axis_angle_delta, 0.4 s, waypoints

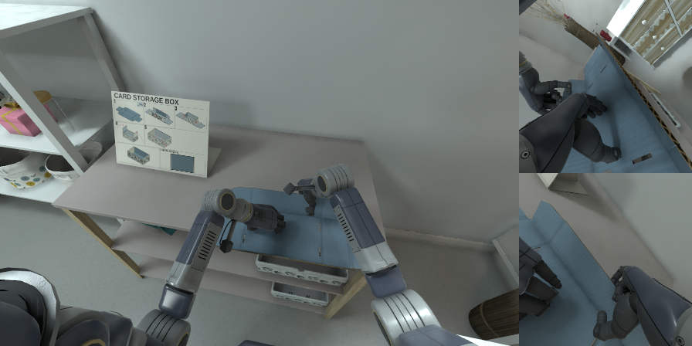R 565 -61 862, -11 -5 -99, 94 33 -12, 31, tips 16 17 106, 15 82 109, 6 43 73, -10 40 66, -22 39 59. L 478 61 818, 30 1 -95, -9 100 -1, 73, tips 15 -4 125, 20 -91 125, 4 -91 126, -13 -92 121, -28 -94 107. Base. Camera 111 14 1463, 69 12 -72, 17 -99 0

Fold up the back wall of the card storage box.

right position: -5.0 0.1 -0.8; rotation: 0.41 -0.91 0.04 7.5; gripper: 2.6; thumb: 0.1 0.0 0.0; index: 0.2 -1.2 -0.4; middle: 0.1 0.0 0.1; ring: 0.0 0.0 0.0; little: 0.1 0.1 -0.1
left position: 0.1 0.2 -1.3; rotation: 0.94 0.28 0.17 1.8; gripper: 7.4; thumb: 0.0 0.1 0.0; index: 0.1 0.0 0.0; middle: 0.0 0.0 0.0; ring: 0.0 0.0 0.0; little: 0.0 0.0 0.0
base: 0.0 0.0 0.0
